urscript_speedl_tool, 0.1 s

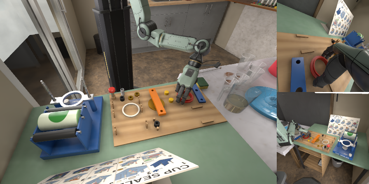R 257 520 512, 0 100 1, -62 0 -79, 93, tips 20 -1 149, 31 110 150, 8 113 150, -13 48 80. Camera 1328, -1 69 72, 100 1 0

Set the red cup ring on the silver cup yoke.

speedl(in_tool([0.001, -0.001, 0.004, 0.00, 0.00, 0.00]), a=5)
rq_move(62)
set_thumb([-0.005, -0.010, 0.000])
set_index([0.000, 0.000, 0.000])
set_middle([0.000, -0.013, 0.000])
set_ring([0.000, 0.000, 0.000])
